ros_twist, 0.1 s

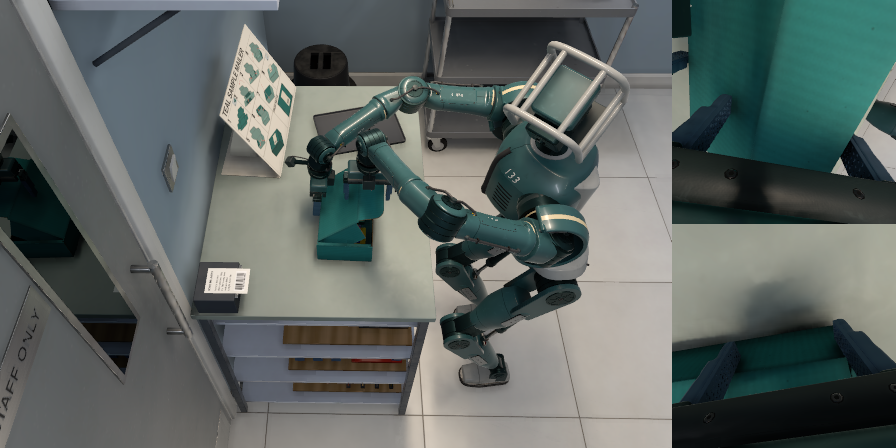R 621 -60 65, 9 1 -100, 1 -100 -1, 96. L 475 5 164, 2 0 -100, -100 0 -2, 102. Base. Camera 517 1005 1438, 3 -58 -82, -100 -3 -1

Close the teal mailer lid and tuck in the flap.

right_twist: {linear: {x: 0.000, y: 0.000, z: 0.000}, angular: {x: 0.00, y: 0.00, z: 0.00}}
right_gripper: {position: 0.096}
left_twist: {linear: {x: -0.053, y: -0.002, z: -0.041}, angular: {x: 0.03, y: 0.32, z: 0.00}}
left_gripper: {position: 0.103}
cmd_vel: {linear: {x: 0.000, y: 0.000}, angular: {z: 0.00}}
